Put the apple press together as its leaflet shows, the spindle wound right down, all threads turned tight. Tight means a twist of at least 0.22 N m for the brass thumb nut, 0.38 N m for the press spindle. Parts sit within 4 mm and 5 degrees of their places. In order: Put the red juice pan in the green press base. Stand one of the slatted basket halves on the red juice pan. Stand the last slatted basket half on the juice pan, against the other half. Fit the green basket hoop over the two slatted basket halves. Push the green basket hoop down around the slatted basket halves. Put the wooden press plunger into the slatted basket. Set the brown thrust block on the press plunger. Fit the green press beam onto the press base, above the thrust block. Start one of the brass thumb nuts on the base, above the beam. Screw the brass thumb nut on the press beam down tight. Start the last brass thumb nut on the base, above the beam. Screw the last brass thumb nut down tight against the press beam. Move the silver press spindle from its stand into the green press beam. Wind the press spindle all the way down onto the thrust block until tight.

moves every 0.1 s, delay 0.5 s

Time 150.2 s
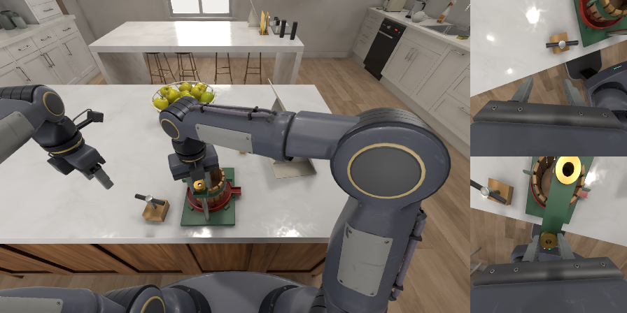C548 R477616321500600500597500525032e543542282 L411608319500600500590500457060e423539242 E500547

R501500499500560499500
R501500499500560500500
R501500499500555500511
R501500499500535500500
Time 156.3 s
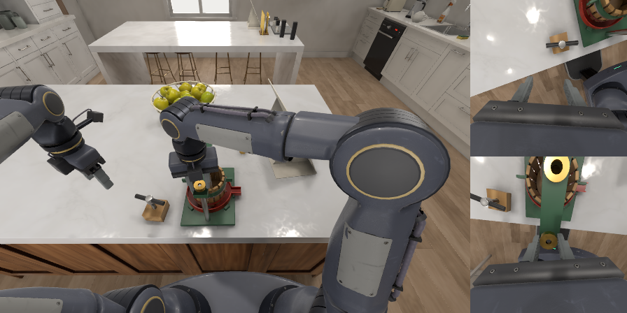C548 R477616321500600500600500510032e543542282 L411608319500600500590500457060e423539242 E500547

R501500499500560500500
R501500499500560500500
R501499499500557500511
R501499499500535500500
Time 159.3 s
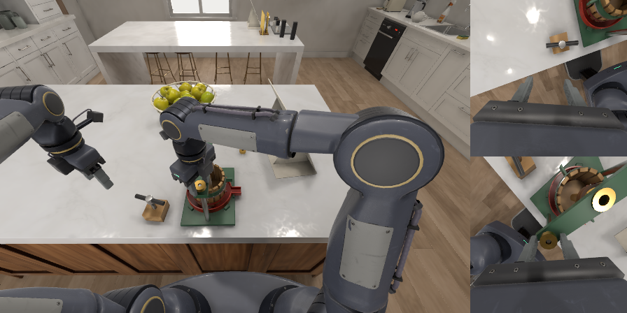C548 R477616321500600500544500590043e546544287 L411608319500600500590500457060e423539242 E500547

R501499499500442500500
R501499499500440500500
R501500499500442501500
R502500499500443501500
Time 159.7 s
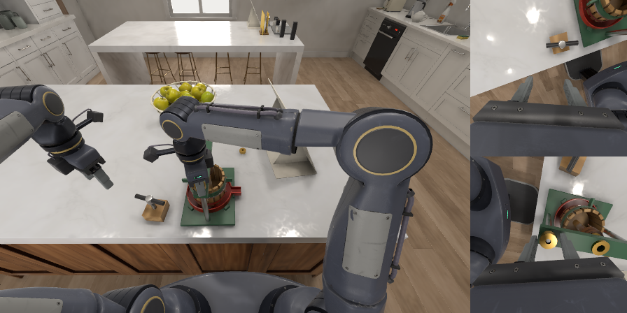C548 R477616321500600500458500591043e549547292 L411608319500600500590500457060e423539242 E500547

R502499499500441500500e505514516
R501499499500444500460
R501499499500466500460
R501499498500488500460
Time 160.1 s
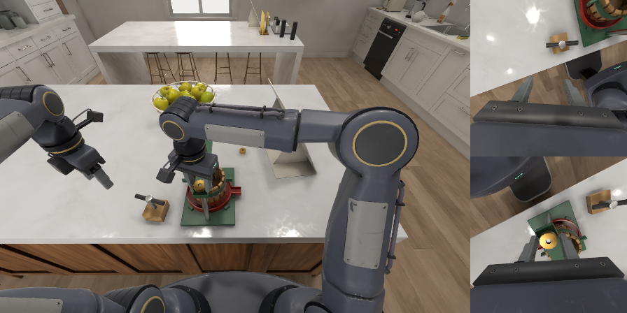C548 R476616320501600500403501523043e551551298 L411608319500600500590500457060e423539242 E500547

R501500498
R501500499500500500465
hold
hold
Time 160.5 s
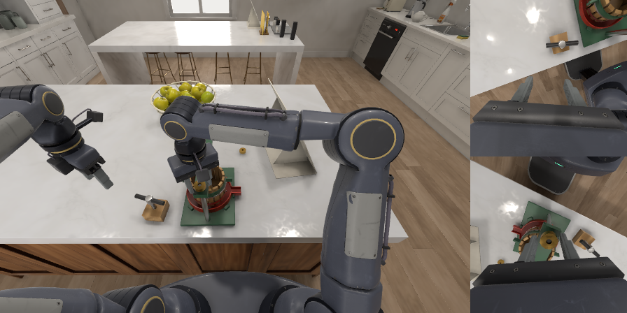C548 R477616321500600500418500442043e553556304 L411608319500600500590500457060e423539242 E500547

R501500499
hold
hold
R501500499500525500500
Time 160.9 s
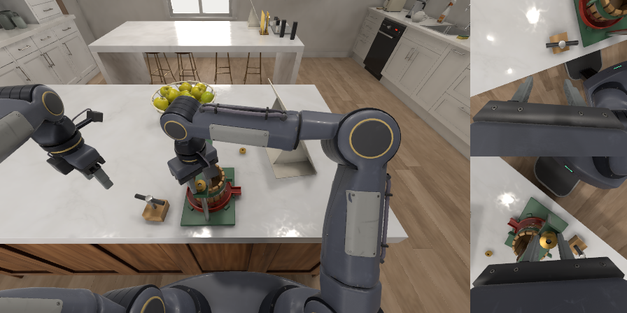C548 R477616320500600500425500433032e553556305 L411608319500600500590500457060e423539242 E500547

R501500499500550500500
R501500499500560500500
R501500499500559500500
R501500499500560500500
R501500499500560499500
R501500499500559499500
R501500499500560499500
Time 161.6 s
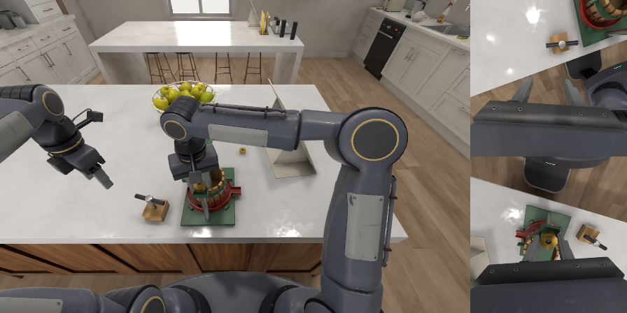C548 R477616320500600500403500475032e553554302 L411608319500600500590500457060e423539242 E500547

R501500499500559499500
R501500499500559499500e494494491
R501500499500559500500
R501500499500559500500
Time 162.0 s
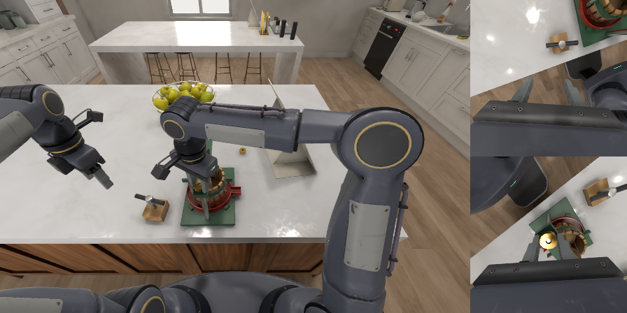C548 R476616321500600500420500560032e551549296 L411608319500600500590500457060e423539242 E500547

R501500499500560500500
R501500499500560500500
R501500499500559500500
R501500499500560499500
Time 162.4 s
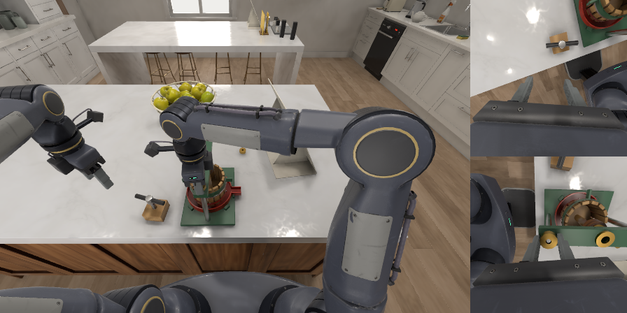C548 R477616321500600500497500600032e548546291 L411608319500600500590500457060e423539242 E500547

R501500499500561499500
R501500499500560500500
R501500499500558500500
R501500499500560499500
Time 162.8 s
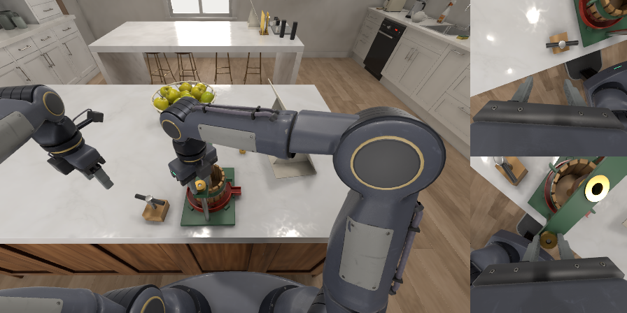C548 R477616321500600500576500565032e545543285 L411608319500600500590500457060e423539242 E500547

R501500499500559499500
R501500499500559499500
R501500499500560499500
R501500499500556500511
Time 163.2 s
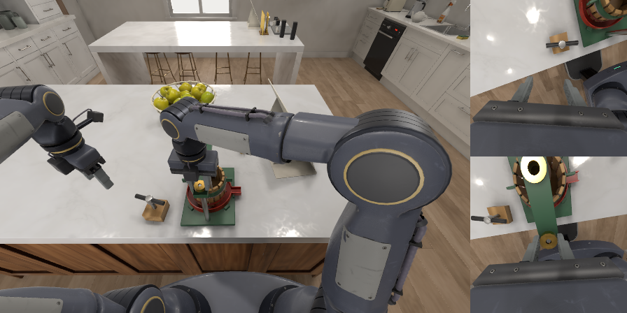C548 R477616321500600500598500481032e542541280 L411608319500600500590500457060e423539242 E500547

R501500499500534500500
R501500499500512500500
hold
hold
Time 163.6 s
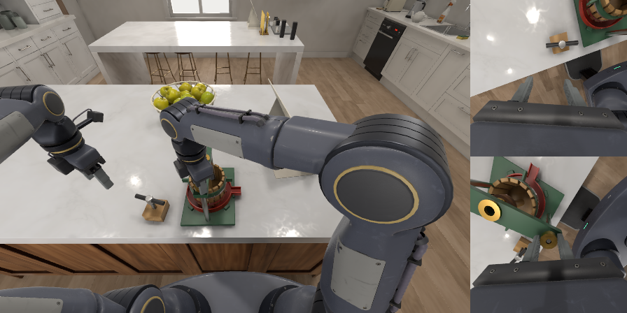C548 R477616321500600500546500411032e538540275 L411608319500600500590500457060e423539242 E500547

hold
R501499499500477500500
R501499499500454500500
R502499499500445500500
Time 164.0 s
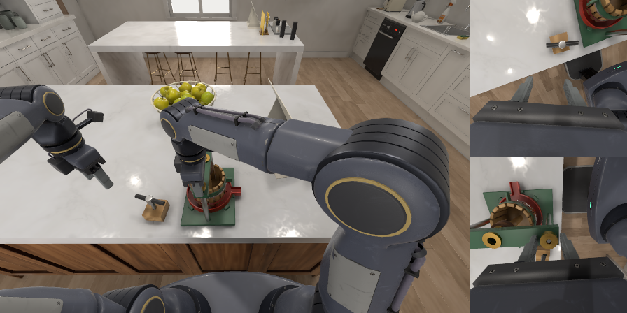C548 R477616321500600500506500400043e536539272 L411608319500600500590500457060e423539242 E500547

R502499498500445500500
R501500498500443500500
R501500499500444500500
R501499499500445500500
R501499499500445501500
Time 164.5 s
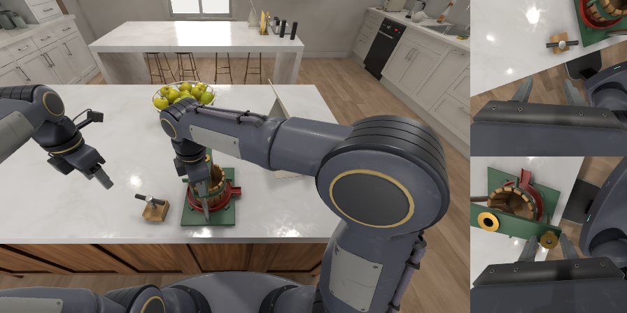C548 R477616321500600500547500412043e537540274 L411608319500600500590500457060e423539242 E500547

R501500499500446501500
R502500499500445500500
R502499499500445500500
R501499499500444500500
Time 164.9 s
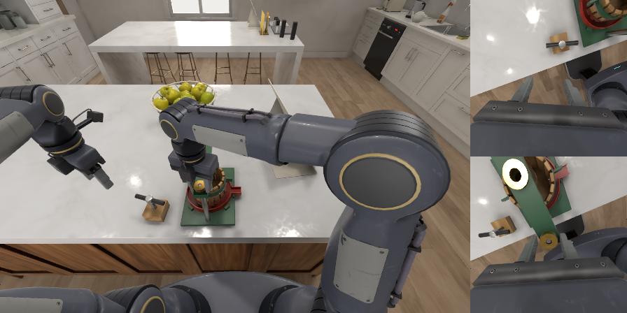C548 R477616321501600500598499478043e541541279 L411608319500600500590500457060e423539242 E500547

R501499498500445500500
R501499498500444500500e508507514
R501500499500444500500
R501500500500445500500
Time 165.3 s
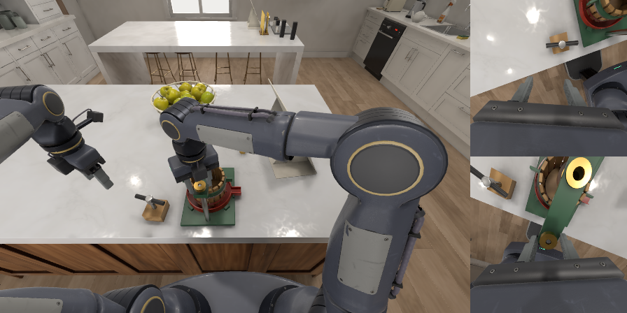C548 R477616321500600500582500557043e544542283 L411608319500600500590500457060e423539242 E500547

R501499499500445500500
R501499498500445501500
R501500498500445500500
R501500499500449500460
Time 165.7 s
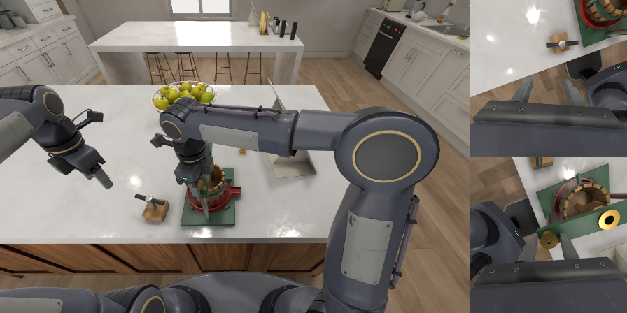C548 R477616320500600500512500599043e547545288 L411608319500600500590500457060e423539242 E500547

R501499499500469500460
R502499499500489500460
hold
R501500499
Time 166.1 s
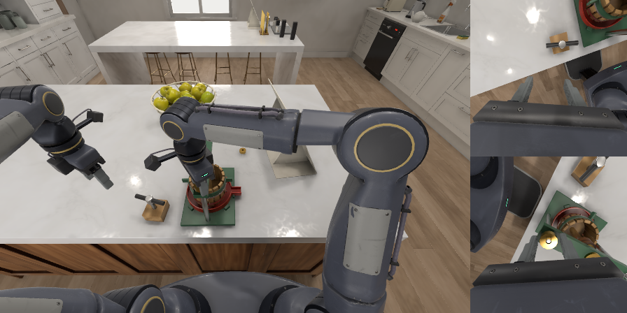C548 R477616320500600500434500575043e550548294 L411608319500600500590500457060e423539242 E500547

R501500499500501500467
hold
hold
R501500499500523500500
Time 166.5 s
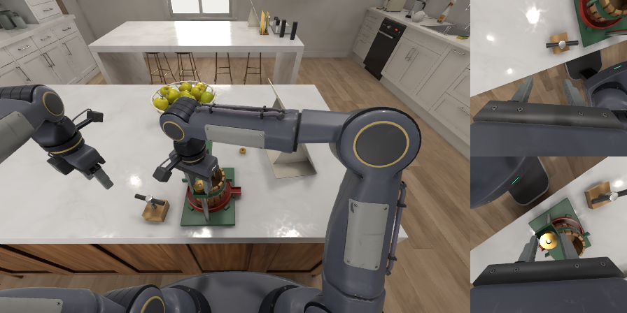C548 R477616320500600500410500544036e551550297 L411608319500600500590500457060e423539242 E500547

R501500499500546500500
R501500499500554500500
R501500499500555500500
R501500499500555500500
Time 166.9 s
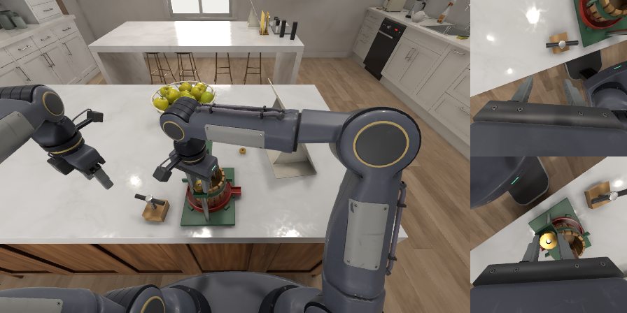C548 R477616321500600500411500545033e551550297 L411608319500600500590500457060e423539242 E500547

R501500499500556500500
R501500499500556500500
R501500499500556499500
R501500499500556499500
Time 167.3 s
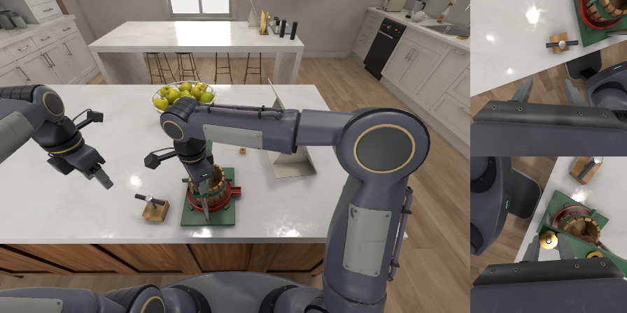C548 R477616321500600500455500590033e549547293 L411608319500600500590500457060e423539242 E500547

R501500499501555500500
R501500499501556500500
R501500499500555500500
R501500499500556499500
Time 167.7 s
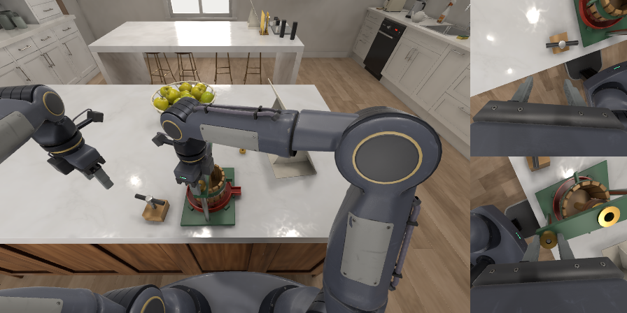C548 R477616321500600500538500593033e547544288 L411608319500600500590500457060e423539242 E500547

R501500499500555499500
R501500499500556499500e494498493
R501500499500556499500
R501500499500556499500
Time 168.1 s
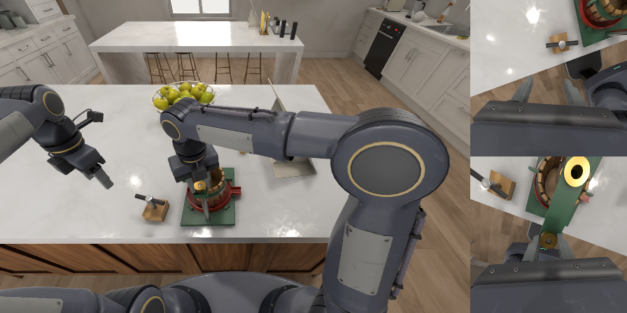C548 R477616321500600500594500534033e544542283 L411608319500600500590500457060e423539242 E500547

R501500499500553500500
R501500499500547500500
R501500499500538500500
R501500499500533500500
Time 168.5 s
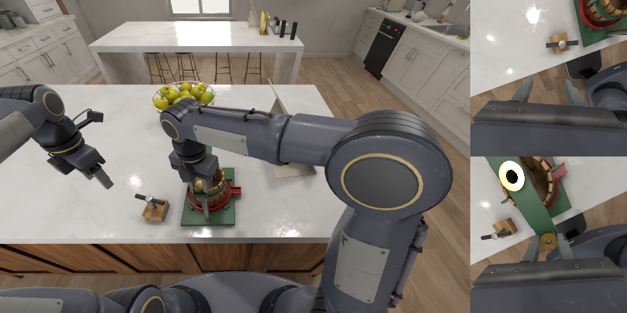C548 R477616321500600500588500453032e541541279 L411608319500600500590500457060e423539242 E500547

R501500499500531500500
R501500499500519500500
hold
hold
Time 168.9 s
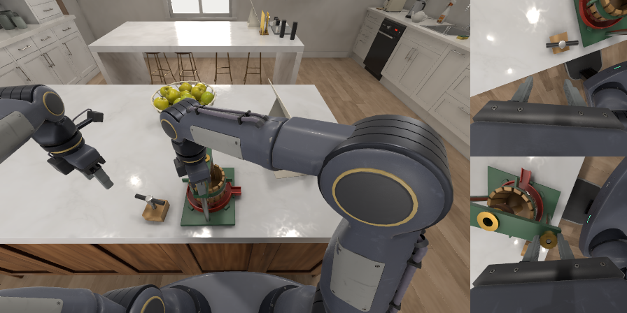C548 R477617321500600500534500406032e538540274 L411608319500600500590500457060e423539242 E500547

R501500499500502500521
hold
hold
hold
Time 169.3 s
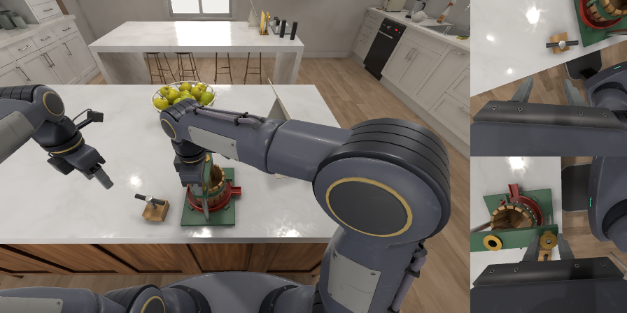C548 R476617321500600500500500400032e536539272 L411608319500600500590500457060e423539242 E500547

hold
hold
R502497499
R503488499
R508480499500499500500 L503499500500500500497
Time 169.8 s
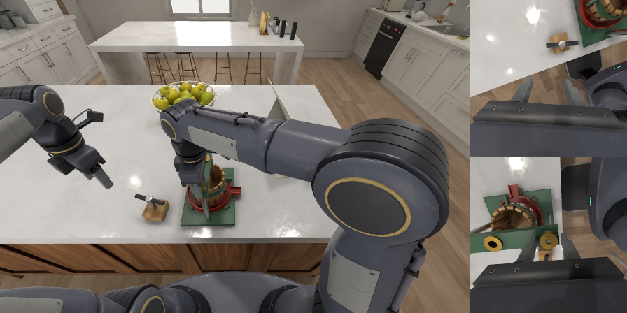C548 R477617321500600500499500400053e536539272 L411608319500600500590500457060e423539242 E500547

R526482500500495500500 L511499507501499500500
R544489502500491500500 L521499516502499500500
R554495504500488500500 L534499527503498499500
R557497504500485500500 L542499536504497498500
R557498504500484500500 L546499540505496498500
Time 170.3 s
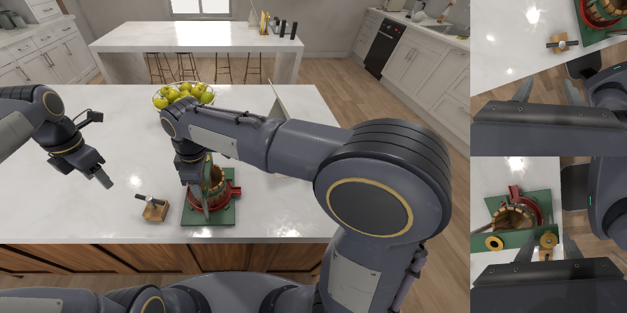C548 R477615321500600500498500400053e536539272 L411608319500600500590500457060e423539242 E500547

R555498503500484499500 L545499539506496498500
R555497503500483499500 L546499539506496497500
R556497503500482500500 L546499539507495497500
R556498504500483500500 L546500540507495498500
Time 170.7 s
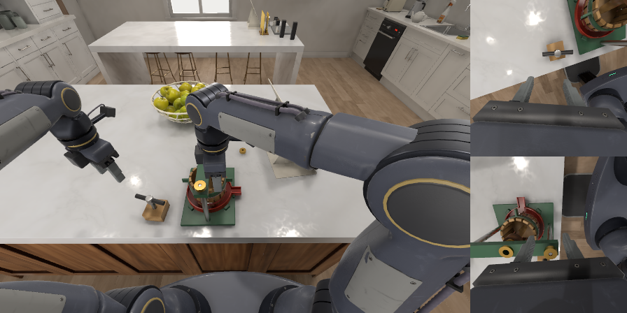C548 R493609322500600500510500401053e549537269 L419608326501600503591500458057e423539247 E500547

R556498504500483499500 L545499540507495498500
R555498504500484499500 L546499541508495497500
R553498503500486499500 L544499539508495498500
R549497502500487500500 L544499540508494498500
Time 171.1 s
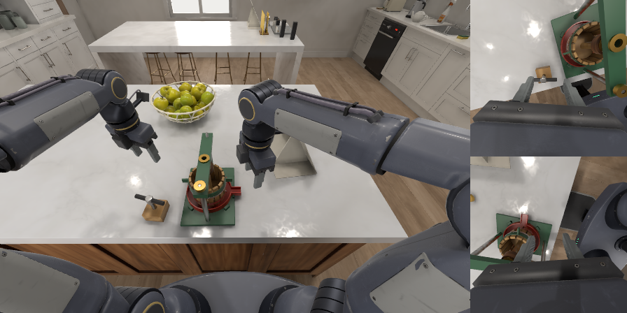C548 R517609324500600500535500406053e564536263 L438608344504599510593500464057e424540261 E500547

R541498502500490500500 L543499540508494498500
R530498502500494499500 L544499541508495498500
R519499501500497499500 L544499541508495498500
R509499500 L544499541508495499500
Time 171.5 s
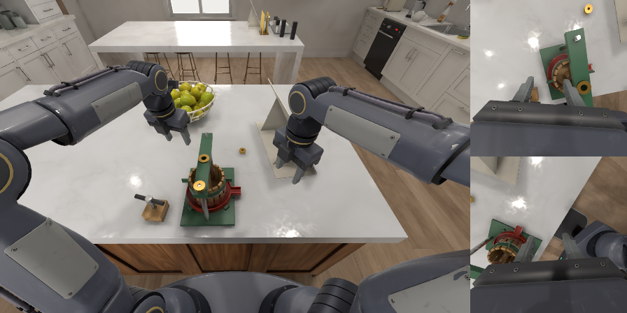C548 R541608326500600500557500418053e574537256 L458608362506598521596500471057e430542276 E500547

R503499499500499500500 L542500539508495499500
L543505539508495499500
L540513538508494499500
L534526533508495499500
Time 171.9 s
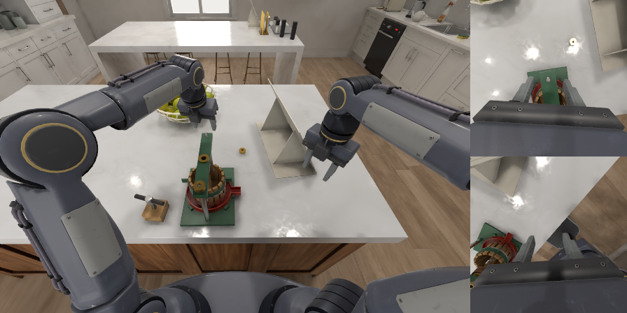C548 R559607328500600500569500427053e578538252 L477607380506595532598500480057e441547290 E500547

L528538528508496499500
L517548519506497500500
L509554510503498500500
L502557504
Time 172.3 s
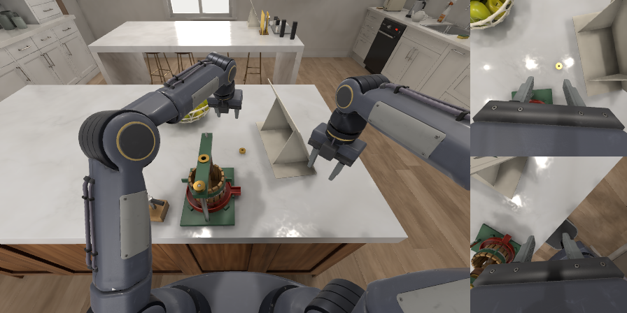C548 R562607328500600500570500429053e578538252 L497609398505591542599500487057e457556304 E500547

L499559500
L498553499
L498545499
L498533499501500500500
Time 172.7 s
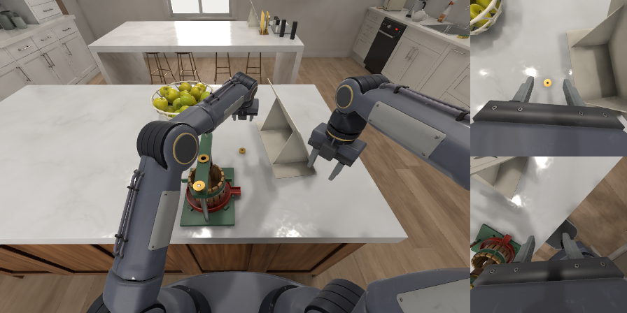C548 R561607328500600500570500429053e578538252 L510624410503586551600500494057e470568312 E500547

L499521498
L499508498
hold
hold
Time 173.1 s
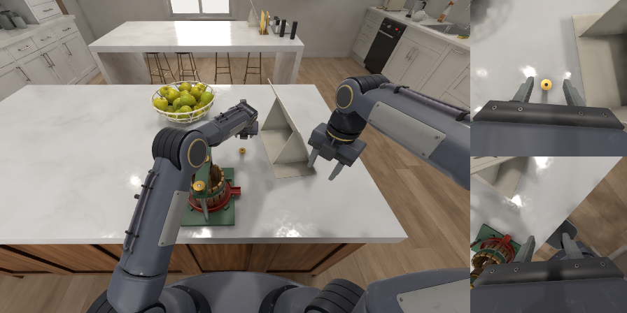C548 R561607328500600500570500429053e578538252 L511649411502586552600500495057e473575316 E500547

L499499499
hold
hold
R498499499 L498499499
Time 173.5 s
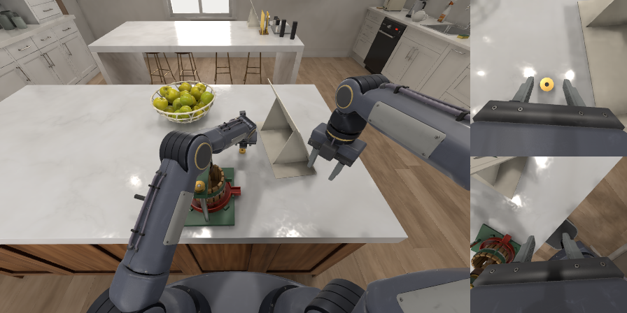C548 R561607328500600500570500429053e578538252 L511660411502585552600501495057e474578318 E500547

R497499499 L497500499
R497499499
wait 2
L500506499500501499500
L500514498500502499500
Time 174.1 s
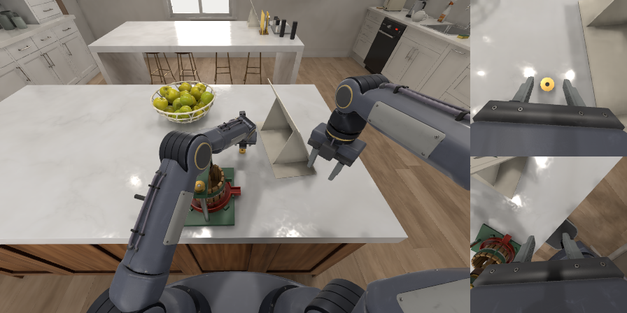C548 R561607328500600500570500428053e578538252 L510660411502585552600501495057e474578318 E500547

L499520498
L499520499500501500500
L499516499
L499512499
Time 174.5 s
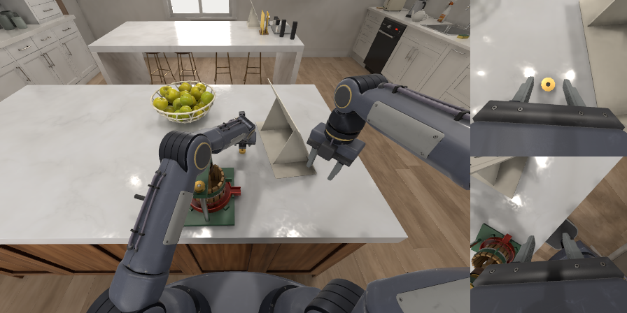C548 R561607328500600500570500429053e578538252 L510660412502585552600500495057e474578318 E500547

hold
L499501499
hold
L499499498500500500460
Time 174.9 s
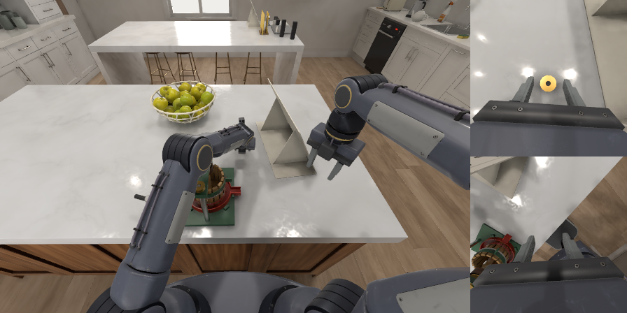C548 R561607328500600500570500429053e578538252 L510669411504585552600500493057e474582319 E500547

L500499498500500500460
L500499499500500500460
hold
L499499499500500500460
L499499499500500500461
hold
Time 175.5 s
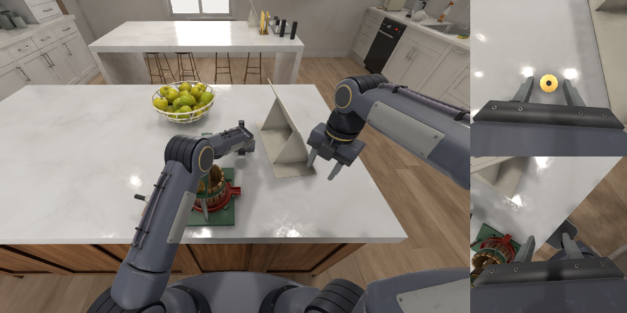C548 R561607328500600500570500429053e578538252 L510671411504585552600500493057e475583320 E500547

hold
L499495499
L499488499
L500481499
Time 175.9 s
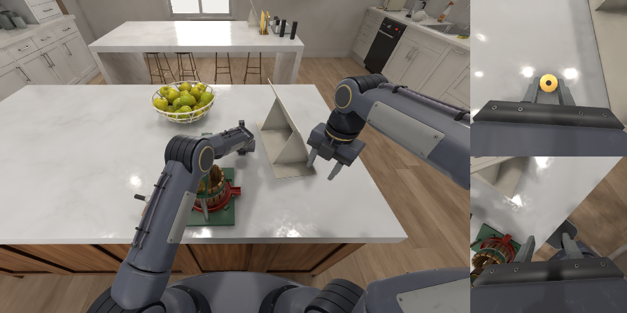C548 R561607328500600500570500429053e578538252 L510671411504585552600500493032e475584320 E500547

L500476499
L499478499
L499484499
L499490499
hold
